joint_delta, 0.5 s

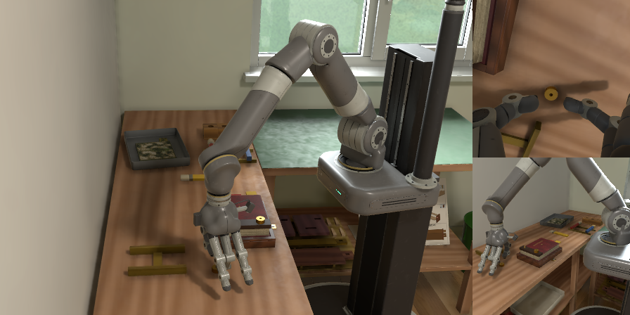R joints -21 34 2 102 -15 51 -88, 566 211 34, 0 0 -100, -14 99 0, 36, tips 0 -31 158, 30 125 157, 0 29 160, -30 125 157. Torso joints 660. Base. Camera 918 1412 913, -28 -86 -42, -95 30 3

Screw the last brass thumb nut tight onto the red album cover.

R492520489502515473501501t500500500i500500500m500501500r500500500 T499 B500500500
